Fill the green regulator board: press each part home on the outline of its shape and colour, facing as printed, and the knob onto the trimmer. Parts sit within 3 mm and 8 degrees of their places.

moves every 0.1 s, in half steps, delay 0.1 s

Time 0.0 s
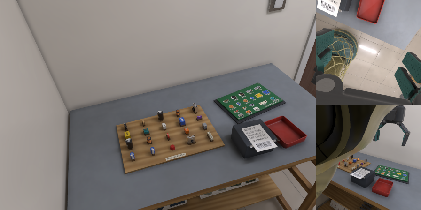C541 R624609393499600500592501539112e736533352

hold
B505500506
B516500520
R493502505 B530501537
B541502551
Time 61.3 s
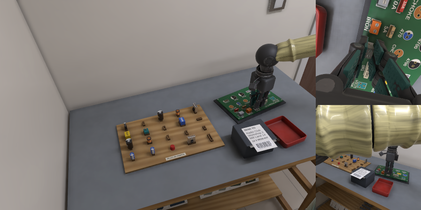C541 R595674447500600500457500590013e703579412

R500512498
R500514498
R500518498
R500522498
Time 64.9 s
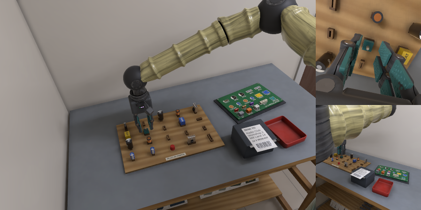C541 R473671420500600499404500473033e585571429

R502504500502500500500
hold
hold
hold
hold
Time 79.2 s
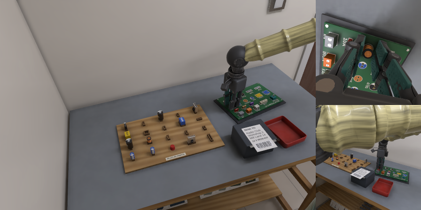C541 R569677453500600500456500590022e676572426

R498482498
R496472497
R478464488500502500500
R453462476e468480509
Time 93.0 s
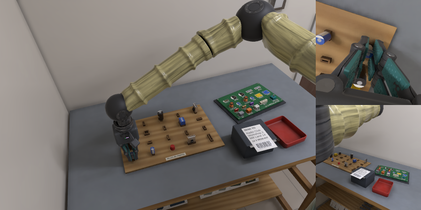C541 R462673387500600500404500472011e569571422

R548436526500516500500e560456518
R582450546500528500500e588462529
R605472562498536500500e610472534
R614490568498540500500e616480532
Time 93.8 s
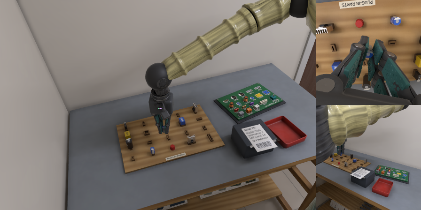C541 R500661410499600500402499518011e614560433

R618500570500540498500e623500504
R618500568500542498500e622502498
R616500568500542498500e621506494
R618502568500540498500e620508487
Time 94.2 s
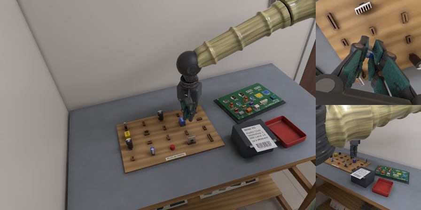C541 R526661425499600500412499547011e641561433

R618502568500540498500e621510482
R618500568500540498500e617518477
R618500570500542498500e610522474
R616506568500540498500e602524470
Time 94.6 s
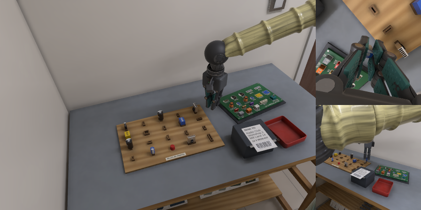C541 R551661441499600500430500571011e667565428

R613512565500538498500e594526469
R596522557500534498500e580530473
R574532543500526498500
R548536528502516498500
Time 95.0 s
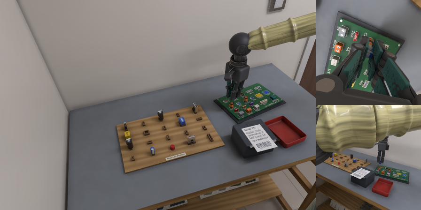C541 R573665454499600499451500587011e684571422

R524534514502510498500
R509528506
R502518500
R500508498
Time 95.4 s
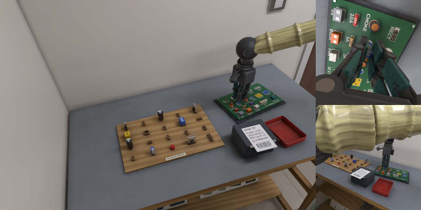C541 R578672457500600500457500590011e685573422

hold
hold
R498500500
R498500500
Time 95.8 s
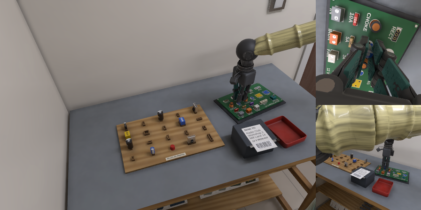C541 R578673457500600500457500590011e685573422

hold
R498498498
R496498497
hold
hold
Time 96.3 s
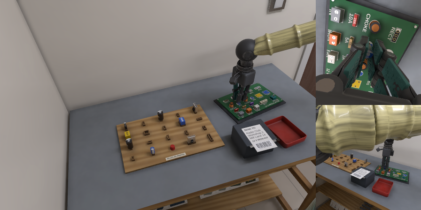C541 R578673457500600500457500590011e685573422

hold
R500502498500496500500
R498508498500494500500
R498512498
R498514498500498500500
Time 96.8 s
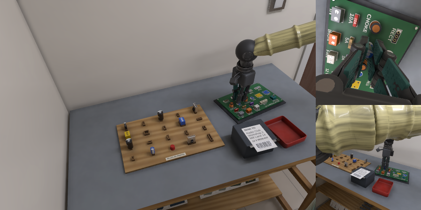C541 R578674457500600500454500589011e685573423

R500518500
R500522500
R500522500
hold
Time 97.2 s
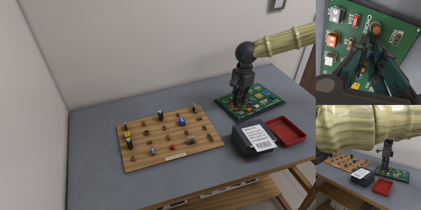C541 R578676457500600500454500589011e684573423

hold
R500506500500500500505e502510500
R500502500500500500510
R500500500500500500508
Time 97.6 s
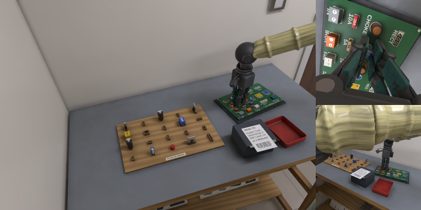C541 R578676457500600500454500589014e684574423

R500494498
R498482498
R495472495
R480466487500492500500
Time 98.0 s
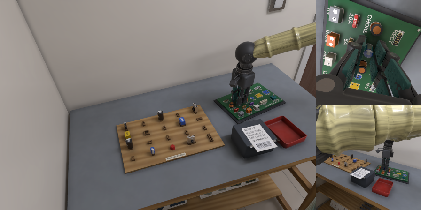C541 R578674457500600500454500589019e685573422

R458464473500484500500
R429472454500472500500e448478520
R405484440500462498503e426478528
R394494432498458498500e405480533
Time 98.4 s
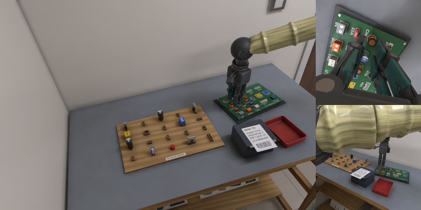C541 R567667449500600500440499580019e674568426

R390496431498456500500e400478530
R390498429500456502500e398478526
R392498429500456502504e397482521
R392500429500456502500e392490518
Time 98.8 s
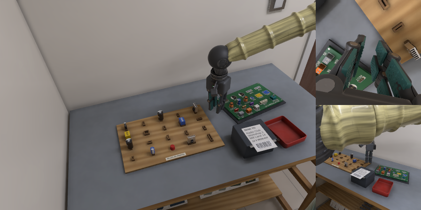C541 R543667434500600500418500557025e651564432

R390500429500456502500e386494514
R390500429500458502500e385496509
R390500429500458500503e384498505
R392498429500456500500e383500499
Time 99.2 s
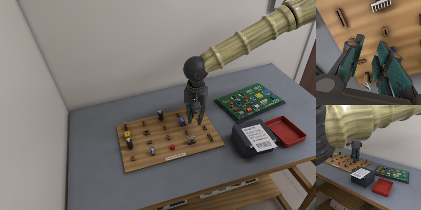C541 R520667418500600500404500527028e625562434

R392500429498456502500e386504493
R392500431498458502500e387504487
R397502434500460502500e393508484
R412504443500464502500e409516485
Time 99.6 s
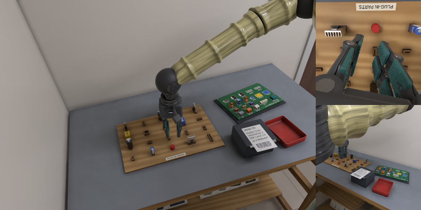C541 R497667403501600500400501494029e600563431

R431506454500472502503e427514486
R451510467500480502500e445510487
R467512478500486502500e467510492
R482512489e482512497
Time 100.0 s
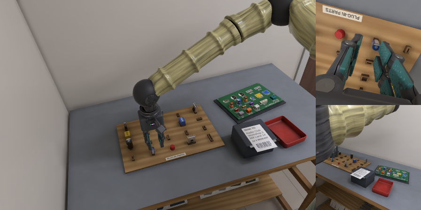C541 R483669393501600500403501475032e587566428

R492512497
R500508500
hold
hold
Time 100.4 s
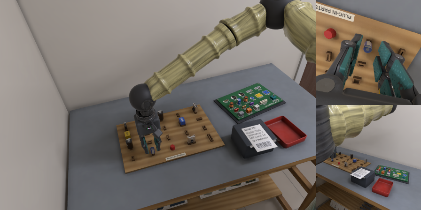C541 R481671393500600500404500473032e586567428

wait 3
R502500500
hold
hold
R500500498500498500500
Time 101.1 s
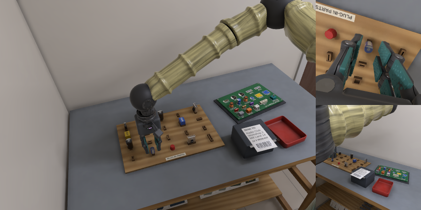C541 R482671393500600500404500473032e587567428

hold
R500502500
R498512500
R498522498
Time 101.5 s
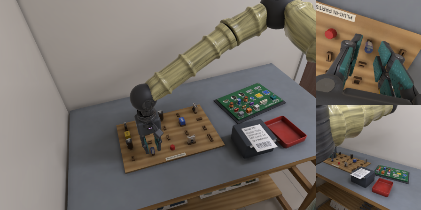C541 R482672393500600500404500473032e586567428

R500522498
R500514500502500500468
R500506500
R498502498500500500500
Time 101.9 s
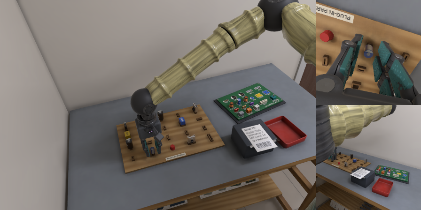C541 R482676393500600500404500473013e585569428

hold
R500498500
R500486500e510500504
R502470502
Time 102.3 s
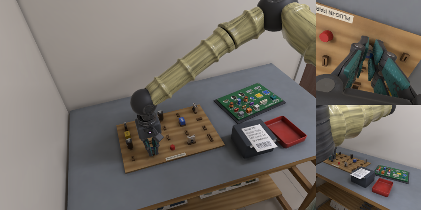C541 R481675392500600500404500473011e586569428

R516452511500506500500
R537440520500512500500
R566448539500522500500e581468513
R590468558500532500500e604482519
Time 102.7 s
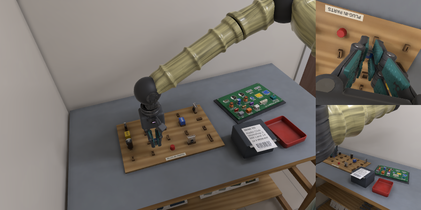C541 R489664397499600501402500482011e597562430

R604486568498536500500e615488517
R607494566498538498500e615494513
R607498564500538498500e614500509
R607500564500538498500e613498503
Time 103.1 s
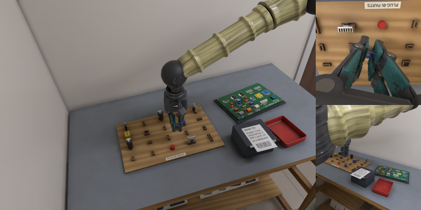C541 R512661412499600500400499510011e622560433

R608502569500538498500e614504499
R608500569500538498500e617506493
R609500567500538498500e613510488
R607500564500536498500e610512484
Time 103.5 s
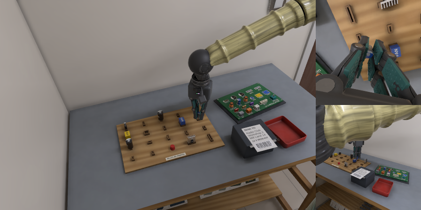C541 R535662427499600500407499537011e648562432

R607500566500536498500e609516480
R605500566500538498500e606518475
R607500566500538498500e602518470
R607500566500538498500e599522468
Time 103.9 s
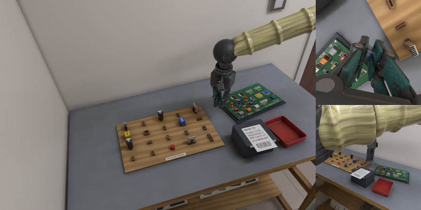C541 R559662442499600500421500562011e672566427

R607498566500538498500e591526466
R605502566500536498500e585530465
R603508566502536498500e575530466
R597514561502534498500e564530468
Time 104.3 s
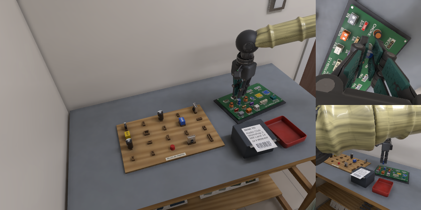C541 R581662456499600500441500581011e691572419

R581524548500528498500e551530474
R561532536500522498500e529520485
R535534524502514498500e515514492
R514528511502506498500
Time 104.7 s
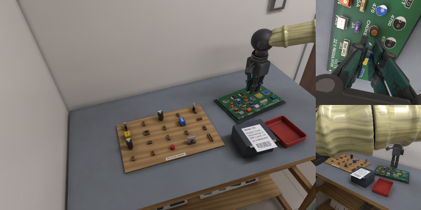C541 R595669465499600500456500590011e699577415

R506522501
R500516500
R498508500
hold
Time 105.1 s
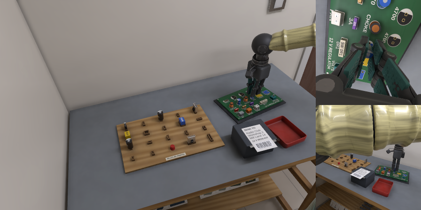C541 R596673466500600500457500590011e699578415

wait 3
R498498500
hold
R498496498
R498498498
hold
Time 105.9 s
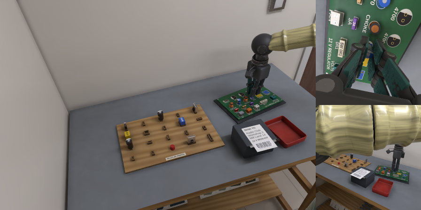C541 R596672466500600500457500590011e698578416

hold
R498502500
R498508498
R498512498
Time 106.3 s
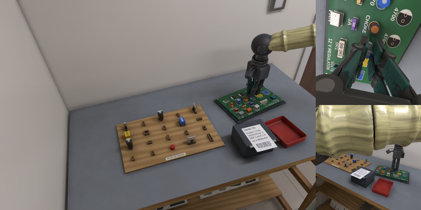C541 R595674465500600500457500590011e698578416

R498514498
R500518500
R500522500
hold
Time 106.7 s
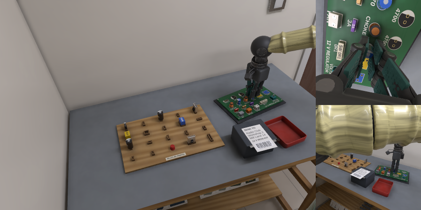C541 R595676465500600500456500590011e697578416

R500514500
hold
hold
R500506500500500500505
R500500500500500500510
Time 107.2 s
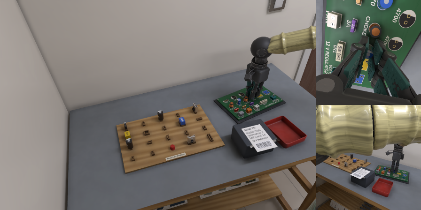C541 R595676465500600500456500590011e697578416

R500498500500500500508
R500494498
R498482498
R494470497500502500500
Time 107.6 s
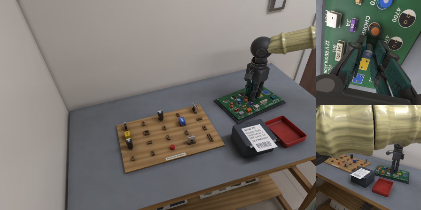C541 R595675465500600500456500590019e698578416

R473460493500510500500
R445460487500518500500e464480518
R409472477500530500500e436472534
R381490470500540500500e407468545
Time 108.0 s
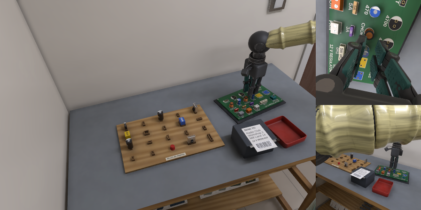C541 R587667464500600500466500594019e690573420

R370496466500542500500e387462548
R370498466500544500503e383468543
R371498468502544500500e384474538
R372500466502544502500e383478531
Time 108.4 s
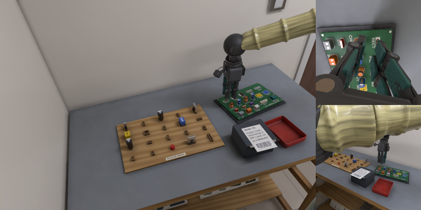C541 R560667456501600500498500600022e665566429

R370500466500544502500e376480526
R369500468500546502500e375482520
R369500468502546502500e374486514
R370498466502544502500e375490508
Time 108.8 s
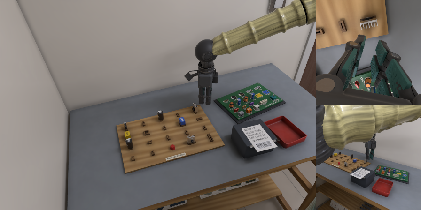C541 R532667449501600500531500595022e637562433

R370498466500544500500e374494501
R369500468500544500503e375498495
R369498468502544502500e378496488
R373500469502544502500e379498482
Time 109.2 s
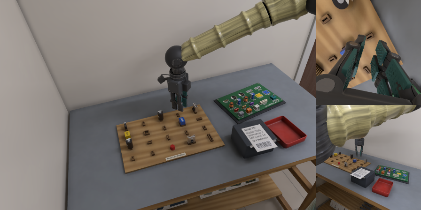C541 R503667442501600499561500579024e609561432

R371498468502544502500e378506478
R369498468502544502500e377510471
R371502468502544502500e380514466
R379502470502542502500e387514461
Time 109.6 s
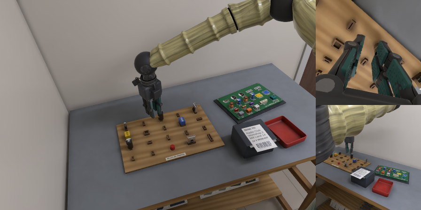C541 R475667434501600499584500555025e582563426

R395506474502536502500e401522463
R414512480502530500500
R439516488502522502500
R463516494502514502500
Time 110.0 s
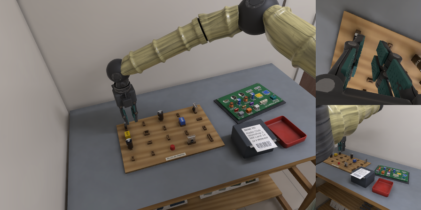C541 R454669428501600500595499531025e563568418

R482516497
R494514499
hold
hold
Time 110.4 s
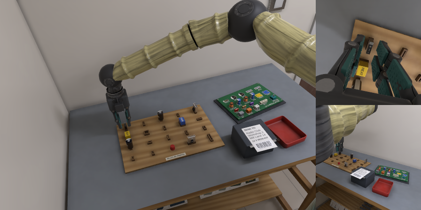C541 R450672428500600500596500527025e561570416

hold
hold
hold
R502502500
hold
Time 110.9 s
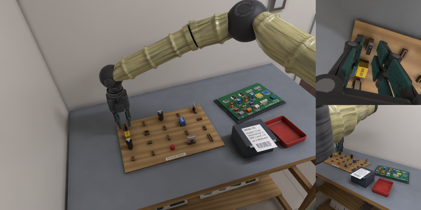C541 R450672428500600500596500528025e561570417

R502500500
hold
hold
R500510500500502500500
R500520502e499520504
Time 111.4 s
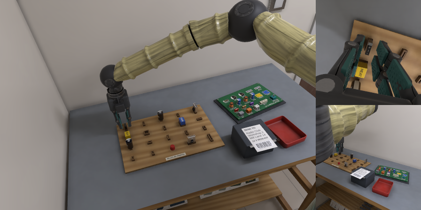C541 R450673428500600500596500527025e561570417

R500522502e499520504
R502516502500500500475
R500506500
hold
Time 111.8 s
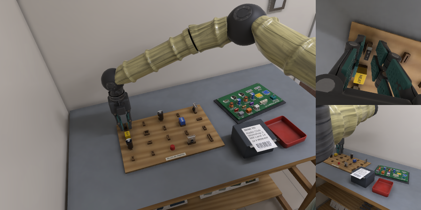C541 R451677428500600500596500527008e561573417

hold
R500498500
R500484500
R504468501500498500500
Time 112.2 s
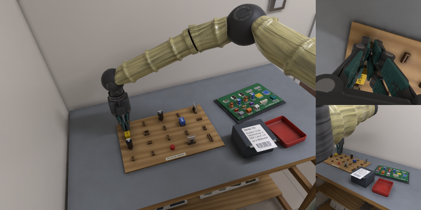C541 R450676428500600500596500527007e561572417

R525448506500488500500
R552438515500478500500e561456522
R589448527498462500500e593464538
R618472534498450498500e616476546
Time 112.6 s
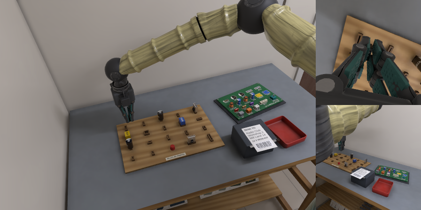C541 R461665432500600501590500543007e573563422

R630488538498444498500e626486545
R632496538498444498500e627494539
R632500538498442498500e627496531
R632500538498442498500e626500525
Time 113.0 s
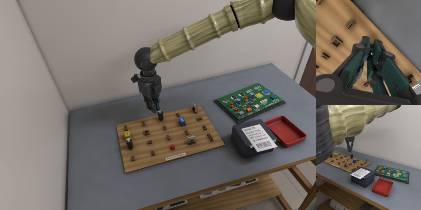C541 R489663440499600501565500576007e601561431

R630500538498444498500e627504519
R632500538498444498500e630506513
R630500538498444498500e627510507
R632500538498442498500e628510499
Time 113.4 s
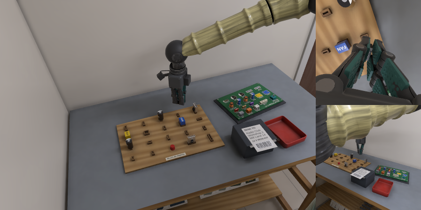C541 R517663449500600500528500596007e629562434

R632502538498442498500e627514493
R630500538500444498500e622518488
R630504538500444498500e623522482
R624512535498446498500e613524478
